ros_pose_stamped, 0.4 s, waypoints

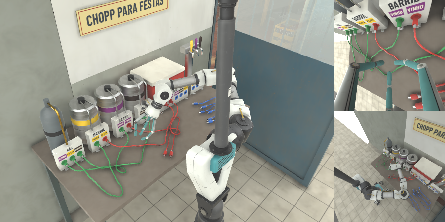R 541 -22 911, 18 47 -86, -41 -76 -50, 34, tips 0 -24 199, 20 12 199, -20 12 199. Base. Camera -387 685 1973, 56 -56 -61, -70 -71 1
pose: {position: {x: 0.5414, y: -0.0222, z: 0.9115}, orientation: {x: -0.938, y: 0.227, z: -0.033, w: 0.258}}
gripper: {position: 0.0345}
thumb: {thumb_x: 0.0000, thumb_y: -0.0239, thumb_z: 0.1994}
index: {index_x: 0.0205, index_y: 0.0118, index_z: 0.1993}
middle: {middle_x: -0.0201, middle_y: 0.0119, middle_z: 0.1994}
base: {forward: 0.0000, left: 0.0000, turn_left: 0.000}

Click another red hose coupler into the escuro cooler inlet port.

pose: {position: {x: 0.4795, y: -0.0827, z: 0.9061}, orientation: {x: -0.964, y: -0.069, z: 0.029, w: 0.255}}
gripper: {position: 0.0358}
thumb: {thumb_x: 0.0000, thumb_y: -0.0236, thumb_z: 0.1995}
index: {index_x: 0.0204, index_y: 0.0116, index_z: 0.1992}
middle: {middle_x: -0.0207, middle_y: 0.0112, middle_z: 0.1995}
base: {forward: 0.0002, left: 0.0000, turn_left: 0.000}
